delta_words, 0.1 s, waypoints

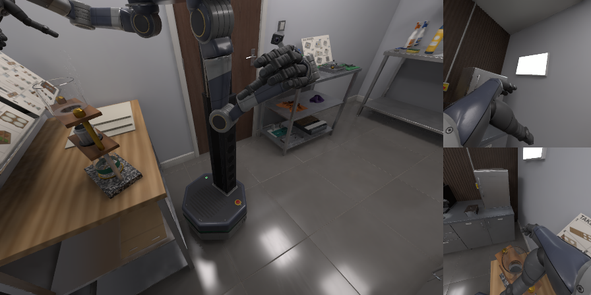R -515 30 550, 59 80 -6, -7 -3 -100, 96, tips 15 -27 114, 21 121 115, 4 122 116, -12 122 112, -28 116 93. L 48 105 316, -85 26 -45, -18 67 72, 96, tips 15 12 123, 21 -106 124, 4 -106 125, -13 -107 122, -28 -104 102. Base. Camera 1385, -3 62 78, 100 5 0

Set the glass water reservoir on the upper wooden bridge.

R right 20 up 18 away 17 tipaway 1t500499499i500500500m500500500r500500500l500502498 L right 0 tipaway 1 cw 1 B500500500
